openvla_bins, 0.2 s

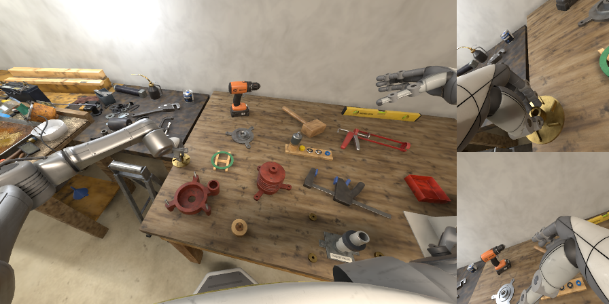R 417 -171 450, -73 2 69, 53 -63 57, 104, tips 9 -10 133, 25 112 135, 7 113 135, -11 113 131. L -233 23 806, 0 65 76, 5 76 -65, 14, tips 16 -35 134, 26 -65 135, 6 -65 135, -11 -44 65. Base. Camera 690, 0 -65 -76

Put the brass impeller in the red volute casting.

128 128 128 128 128 128 255 128 128 128 128 128 128 128 128 128 128 128 128 128 125 125 128 128 128 0 128 126 127 128 129 128 128 129 128 128 128 127 128 128 128
